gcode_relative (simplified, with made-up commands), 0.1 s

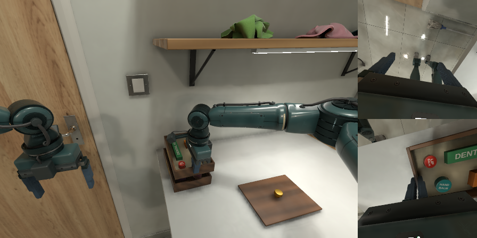R 494 -175 102, 3 1 -100, 100 1 3, 6. L 457 202 162, -1 0 -100, 0 -100 0, 110. Base. Camera 118 -22 509, 86 -21 -46, -24 -97 0

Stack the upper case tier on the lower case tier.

T1 G91 G1 X0.0 Y0.0 Z0.0 A0.0 B0.0 C0.0 S0.0
